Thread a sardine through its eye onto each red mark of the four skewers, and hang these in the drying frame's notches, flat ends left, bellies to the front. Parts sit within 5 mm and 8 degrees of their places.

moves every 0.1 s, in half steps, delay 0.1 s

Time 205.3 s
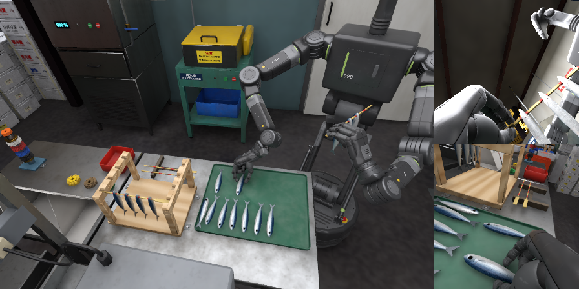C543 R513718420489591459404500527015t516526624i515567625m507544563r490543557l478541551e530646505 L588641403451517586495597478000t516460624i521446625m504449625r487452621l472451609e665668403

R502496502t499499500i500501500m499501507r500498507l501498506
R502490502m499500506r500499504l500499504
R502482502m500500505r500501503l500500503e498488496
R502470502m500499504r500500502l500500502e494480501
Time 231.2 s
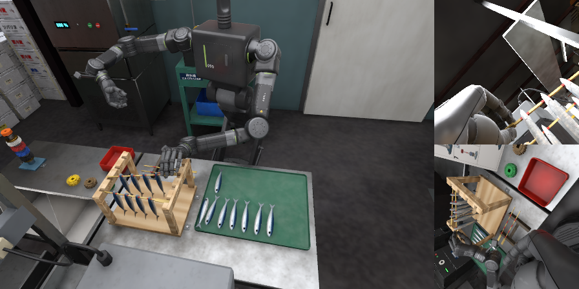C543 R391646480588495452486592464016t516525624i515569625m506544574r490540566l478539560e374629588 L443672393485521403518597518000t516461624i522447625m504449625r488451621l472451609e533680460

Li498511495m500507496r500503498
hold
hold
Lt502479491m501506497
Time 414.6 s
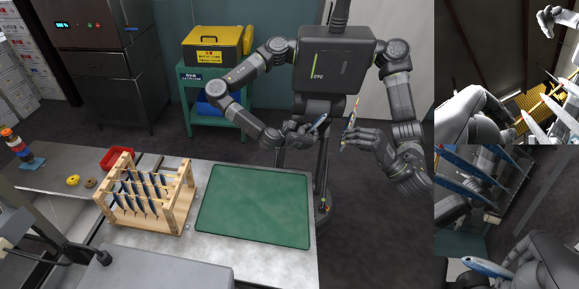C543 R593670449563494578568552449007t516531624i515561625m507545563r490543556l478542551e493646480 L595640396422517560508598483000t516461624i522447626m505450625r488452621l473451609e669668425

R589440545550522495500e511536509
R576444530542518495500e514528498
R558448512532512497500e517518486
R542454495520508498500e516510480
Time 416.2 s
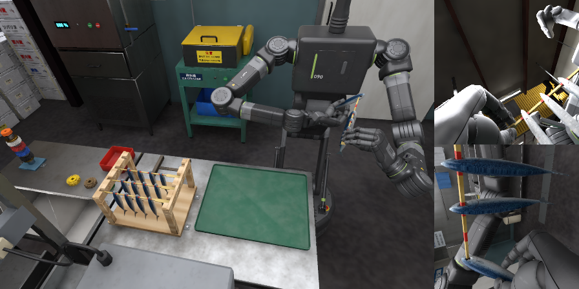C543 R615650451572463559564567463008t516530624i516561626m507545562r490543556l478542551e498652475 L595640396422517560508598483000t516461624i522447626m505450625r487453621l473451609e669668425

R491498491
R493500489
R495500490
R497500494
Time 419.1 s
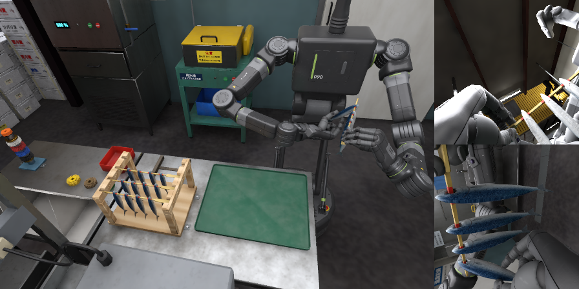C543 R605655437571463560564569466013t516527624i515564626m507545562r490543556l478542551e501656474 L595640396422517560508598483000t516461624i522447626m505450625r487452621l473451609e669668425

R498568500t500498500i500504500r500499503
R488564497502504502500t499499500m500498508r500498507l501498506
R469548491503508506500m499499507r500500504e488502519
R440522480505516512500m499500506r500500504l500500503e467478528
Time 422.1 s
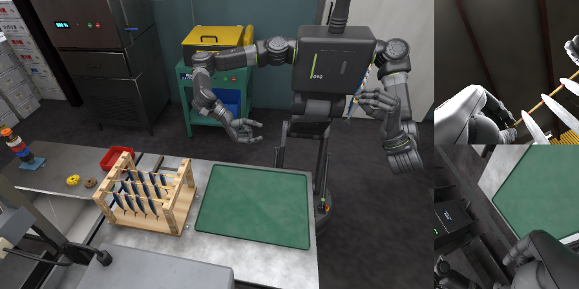C543 R526646414598495480497592462017t515525624i516569626m506543574r490540566l478540559e477627513 L594606400423477560472596500000t516461624i522447626m504450625r488452621l473451609e663668425

B501478492
B502472490
B503466488
B503460486
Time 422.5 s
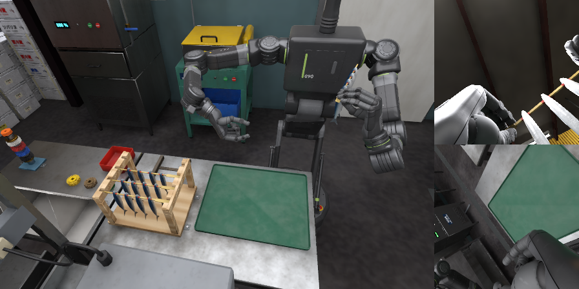C543 R511646419597495477496592462017t515525624i516569626m506543574r490540566l478540559e466627519 L579606403425478562473596501000t516461624i522447626m504450625r488452621l473451609e649668426

Lr501504498 B503455484
B503451482
B503447481
B503444480
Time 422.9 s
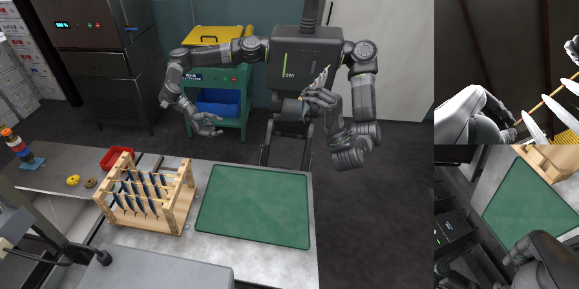C543 R486646428596495472494592462017t515525624i516569626m506543574r490540566l478540559e446627531 L553606408428478566473596503000t516461624i522447626m504449625r488451621l473451609e624668428

B503443479
B503440478
B503439478
B503439478
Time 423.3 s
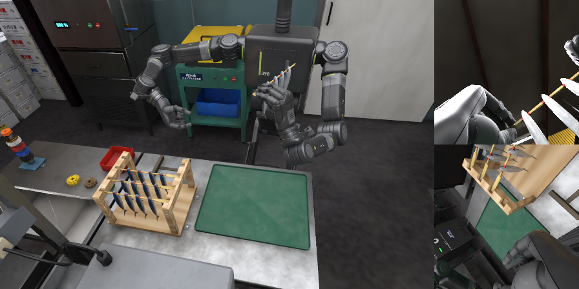C543 R456646442594495466492592462017t515525624i516569626m506543574r490540566l478540559e423627547 L521606418433478570473596504000t516461624i522447626m504449625r488451621l473451609e594668433

B503440479
B504441479
L506498501 B504443480
B503448481
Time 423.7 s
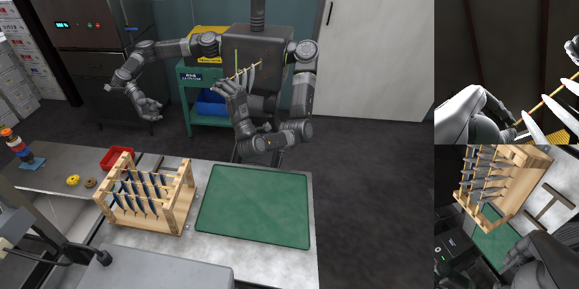C543 R426646457591495460489592463017t515525624i516569626m506543574r490540566l478540559e400627564 L490606429437478575473596506000t516461624i522447626m504449625r488451621l473451609e564668439

B502451482
B502455484
B503460486
B503466487
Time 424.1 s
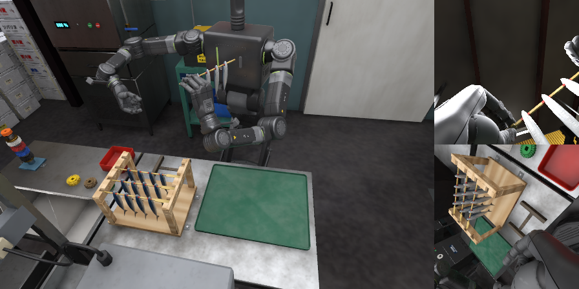C543 R405646471589495456488592463017t515525624i516569626m506543574r490540566l478540559e384627578 L467606440441478578474596507000t516461624i522447626m504449625r488451621l473451609e542668446

B502471489
B501477492
B501483494
B501491497
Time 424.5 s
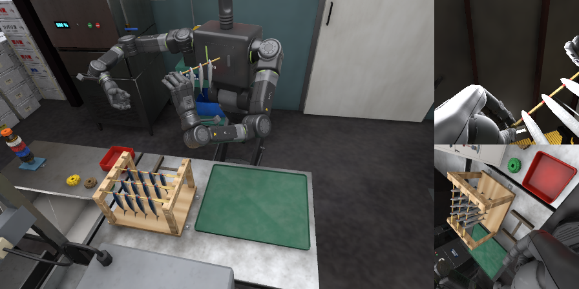C543 R393646478588494453487592464017t515525624i516569626m506543574r490540566l478540559e376627586 L455606445443478579474596508000t516461624i522447626m504449625r488451621l473451609e530668449

hold
hold
hold
hold
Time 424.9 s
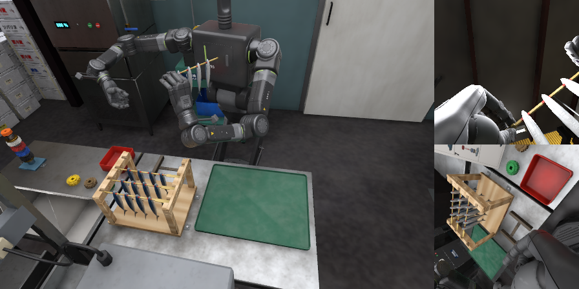C543 R394646478588495453486592464017t515525624i516569626m506543574r490540566l478540559e375627587 L455606445443477579474596508000t516461624i522447626m504449625r488451621l473451609e529668450

hold
hold
hold
Lt501477490i499510496m500507496r500504497
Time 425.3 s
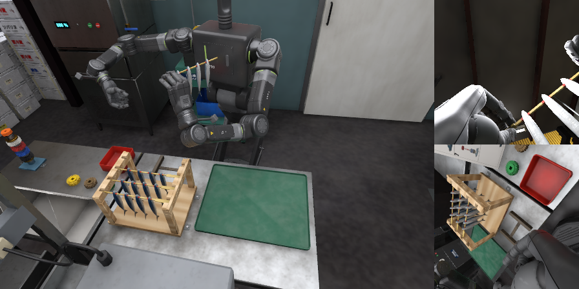C543 R393646479588494453487592464017t515525624i516569626m506543574r490540566l478540559e375627587 L454606446443478579474596508000t516461624i522447626m504449625r488451621l473451609e528668450

hold
hold
hold
hold
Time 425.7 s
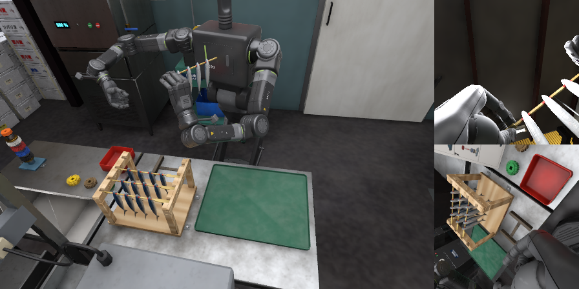C543 R393646478588495453486592464017t515525624i516569626m506543574r490540566l478540559e375627587 L454606445443478579474596508000t516461624i522447626m503449625r487451621l473451609e529668450

Lm501508496r501503498
Le516486484
Le531474470
Le537464466
Le533462468
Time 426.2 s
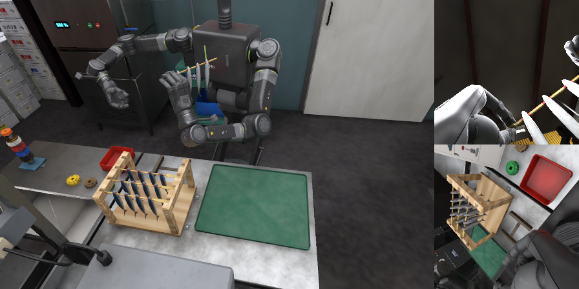C543 R393646478588495453486592464017t515525624i516569626m506543574r490540566l478540559e375627587 L454606445443478579474596508000t515461624i522448626m503449625r488450621l473451609e533664445

Le531458469
Le529458471
Le525454471
Le521452474
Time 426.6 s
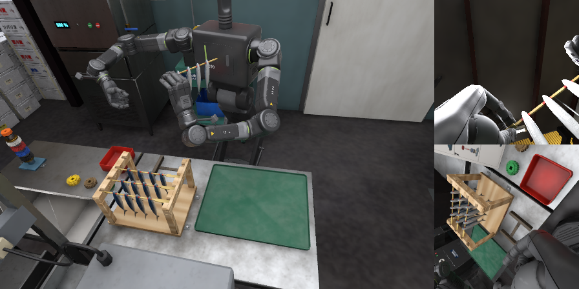C543 R393646478588495453487592464017t515525624i516569626m506543574r490540566l478540559e375627587 L454606445443478579474596508000t515461624i522448626m503449625r488450621l473451609e539656439

Lm502509495r500503499e520452476
Le516448476
Le514446478
Lm500508496e510444481
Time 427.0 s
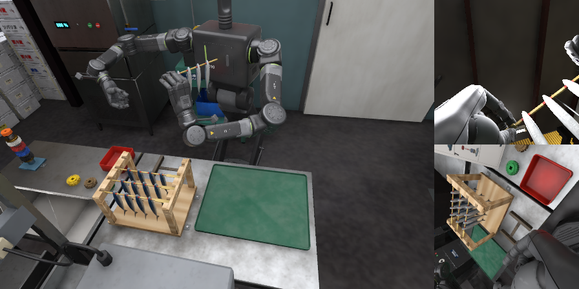C543 R393646478588495453487592464017t515525624i516569626m506543574r490540566l478540559e375627587 L454606445443478579474596508000t516461624i522448626m505449625r487450621l473451609e543646435

Le506444483
Le502446486
hold
L504498500500496498500
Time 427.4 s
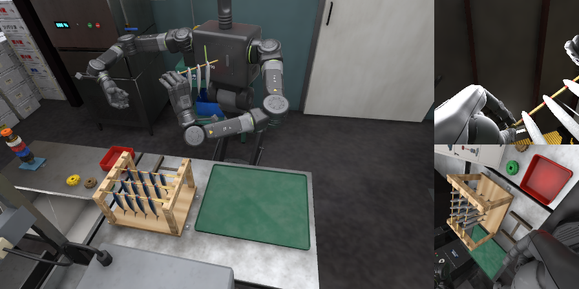C543 R393646478588495453486592464017t515525624i516569626m506543574r490540566l478540559e375627587 L454606445443478579474596508000t515461624i522448626m504449625r487450621l473451609e544636432

L504502500498492498500
L504504498498486498500
L502508496498482498500
L501510494498476496500
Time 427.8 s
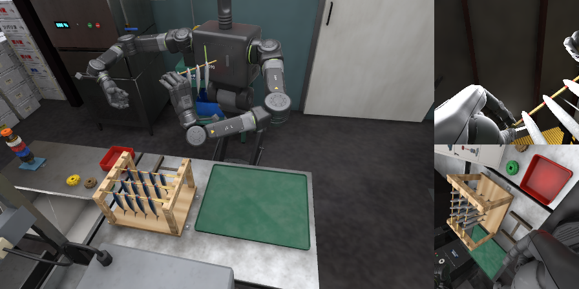C543 R393646478588495453486592464017t515525624i516569626m506543574r490540566l478540559e375627587 L454607445438479575474596506000t515461624i522448626m504449625r487450621l473451609e547637432

L499514492497470494500
L499516490497464494500
L499518490497462494500m501509495r501504498
L497518488497460494500
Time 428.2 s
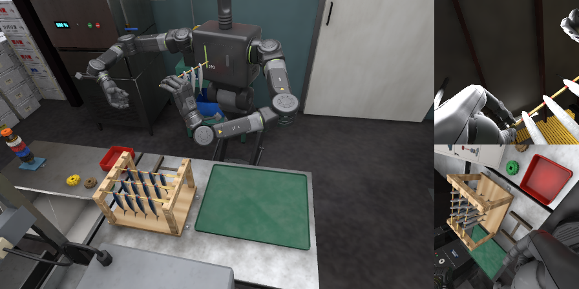C543 R393646478588495453486592464017t515525624i516569626m506543574r490540566l478540559e375627587 L452610442422483561477597498000t515461624i522448626m504449625r487450621l473451609e556639432

L497522488497460492500e543510507
L495522488497460492500e539510508
L495522488499460492500e537514510
L495522488499460492500
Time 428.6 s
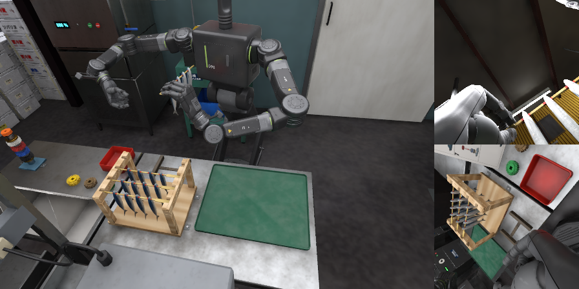C543 R393646478588495453486592464017t515525624i516569626m506543574r490540566l478540559e375627587 L450615439408488538484598491000t516461624i522448626m505449625r487450621l473451609e564641434

L497524488499460492500
L497524488499460492500
L497526488501460494500
L497526486501460494500
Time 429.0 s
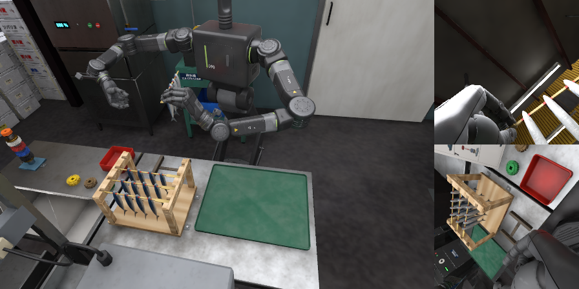C543 R393646478588495453486592464017t515525624i516569626m506543574r490540566l478540559e375627587 L448620435401494511493599487000t516461624i522448626m505449625r487450621l473451609e569648437

L495528487501460492500
L495528487501460492500
L497530488503460494500e498570536
L499532488503460494500
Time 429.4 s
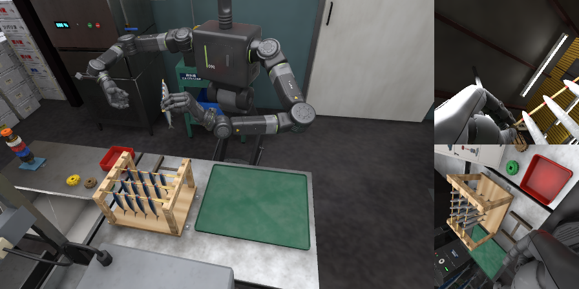C543 R393646478588495453486592464017t515525624i516569626m506543574r490540566l478540559e375627587 L447627431401499483502599487000t516461624i522448626m505449625r487450621l473451609e571660443

L499534488503460494500
L498536486503458494500
L500538486505458493500e465588570
L500542484505458493500
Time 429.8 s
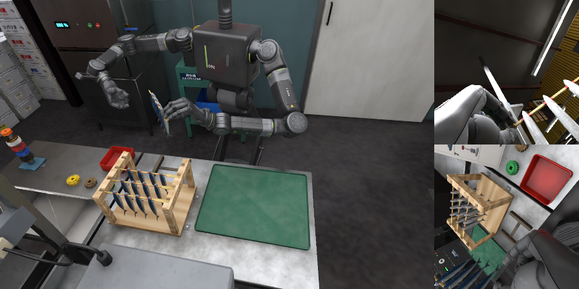C543 R393646478588495453486592464017t515525624i516569626m506543574r490540566l478540559e375627587 L446634428410505457510599491000t516461624i522448626m505449625r487450621l473451609e566677455

L500546484505458493500
L502550484505458493500
L504552485506460495500
L504554485506460495500
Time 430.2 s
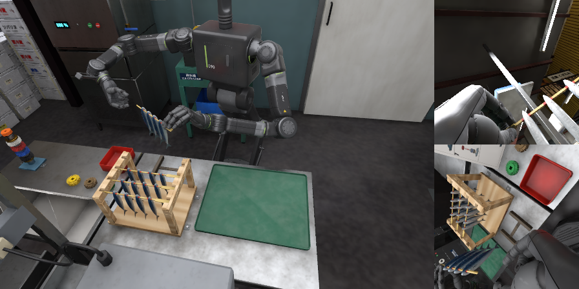C543 R393646478588495453486592464017t515525624i516569626m506543574r490540566l478540559e375627587 L446644423426511434516599499000t516461624i522448626m505449625r487450621l473451609e560686465

L505554487506460497500
L505558487508458497500
L505558487508460497500
L504556483508464497500
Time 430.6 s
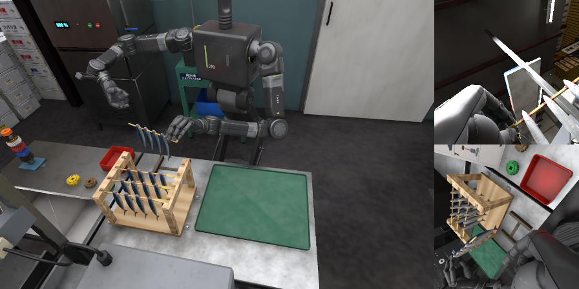C543 R393646478588495453486592464017t515525624i516569626m506543574r490540566l478540559e375627587 L448656420447516417517598508000t516461624i522448626m505449625r487450621l473451609e553693474

L504552481506470497500e464512522
L504548479504474500500e471504509
L504538479504480500500
L502530480504486500500
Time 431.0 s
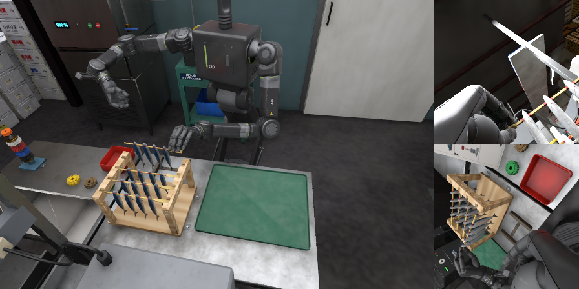C543 R393646478588495453486592464017t515525624i516569626m506543574r490540566l478540559e375627587 L448667416465520409517598514000t516461624i522448626m505449625r487450621l473451609e547694478

L500520480502492500500
L500514482
L501508488500498502500
L501504492
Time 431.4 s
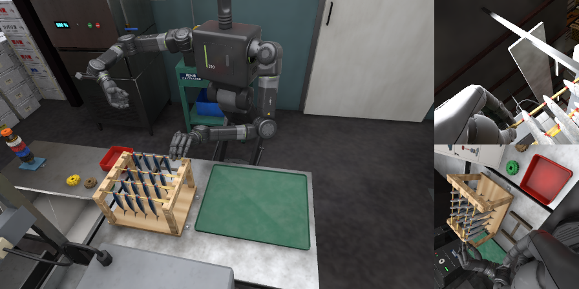C543 R393646478588495453486592464017t515525624i516569626m506543574r490540566l478540559e375627587 L448671412469521407517597516000t516461624i522448626m505449625r487450621l473451609e544694477

hold
hold
hold
hold
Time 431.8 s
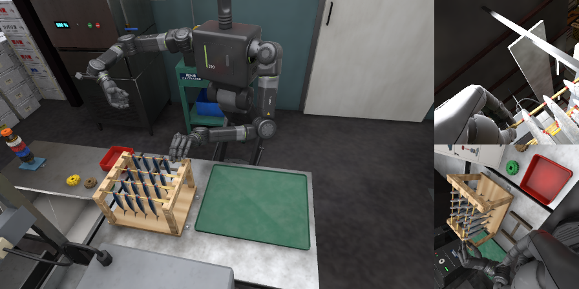C543 R393646478588495453486592464017t515525624i516569626m506543574r490540566l478540559e375627587 L448672411470521407516597517000t516461624i522448626m505449625r487450621l473451609e544694477

L504502500500500502500
L504506500500500504500
L504508500501500506500
L504506500501500506500
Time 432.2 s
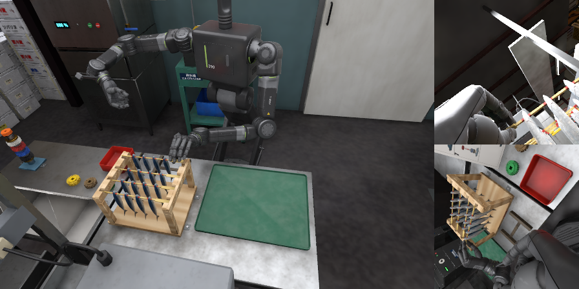C543 R393646478588495453486592464017t515525624i516569626m506543574r490540566l478540559e375627587 L448672411470521407515597517000t516461624i522448626m505449625r487450621l473451609e544694477

L504506500
L504508500
L504512502498500500500
L504516502498500498500
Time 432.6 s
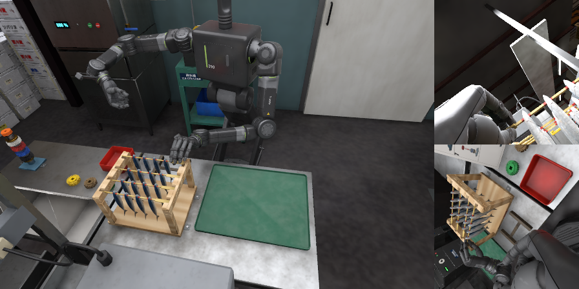C543 R393646478588495453486592464017t515525624i516569626m506543574r490540566l478540559e375627587 L448674411469520407513598517000t516461624i522448626m505449625r487450621l473451609e544694478

L502514500
L502508500
L502502500t502477490m500509494
hold
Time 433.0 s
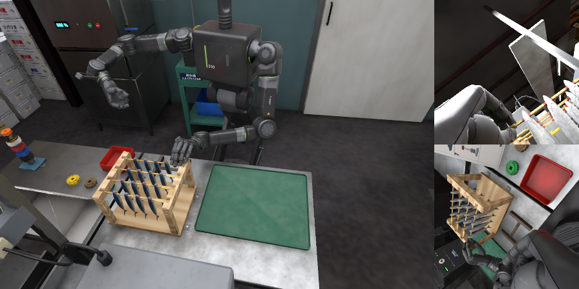C543 R393646478588495453486592464017t515525624i516569626m506543574r490540566l478540559e375627587 L448677411469520407514598516000t516461624i522448626m505449625r487450621l473450609e544694478

hold
hold
hold
Ll501501499
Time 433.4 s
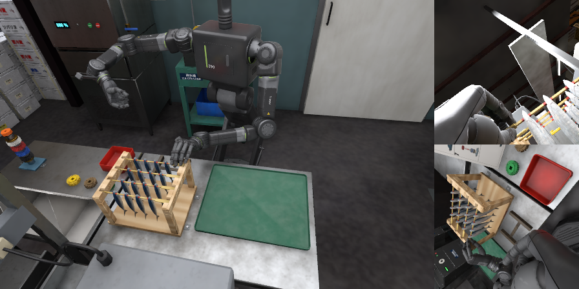C543 R393646478588495453486592464017t515525624i516569626m506543574r490540566l478540559e375627587 L448677411469520407514598516000t516461624i522448626m505449625r487450621l473450609e544694478

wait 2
L502500500498500500500t501488496i499505498m500505498r501502499l500501500
Lt499500500i500501500m500501500r500500501l500500501
Lt500501500i500499500m500499500r500499500l500499500
Lt500501500i500498500m500498500r500498500l500498500
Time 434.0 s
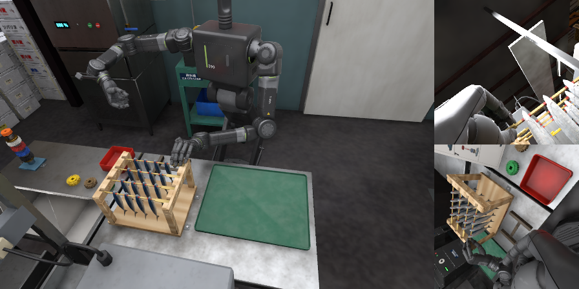C543 R393646478588495453486592464017t515525624i516569626m506543574r490540566l478540559e375627587 L448677411469519407514598515001t516464624i522447626m505448625r487450622l473450610e544694478

Lt500501499i500497499m500497499r500497499l500497500
Lt500502500i500497500m500497500r500496500
Lt500508500i500490500m500490500r500489500l500490500
Lt499510500m500490501r500488501l500488500
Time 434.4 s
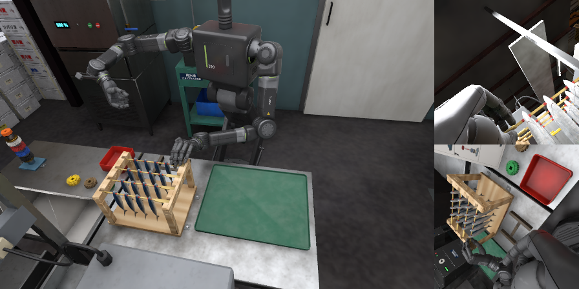C543 R393646478588495453486592464017t515525624i516569626m506543574r490540566l478540559e375627587 L448677411469519407514598515009t516467624i522443626m505444625r487445621l473445609e544694478

Lt499509500i499493500
Lt499502500m499496500l500493500
Lt500498500
Lt500496500
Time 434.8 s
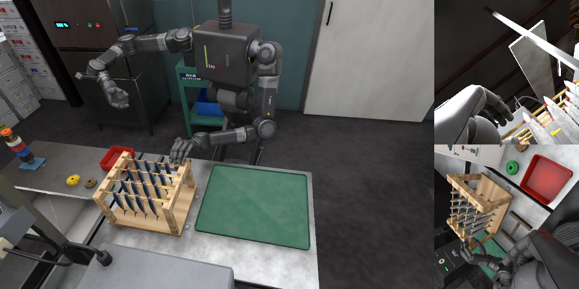C543 R393646478588495453486592464017t515525624i516569626m506543574r490540566l478540559e375627587 L448677411469519407514598515022t515473624i521436626m504435625r487435622l473433609e544694478

L504498504t500503500i500495500m500495500r500494500l500494500
L507498507t500506500i500493500m500493500r500493500l500493500
L510496519
L514490535r500497500
L518482554e521510524
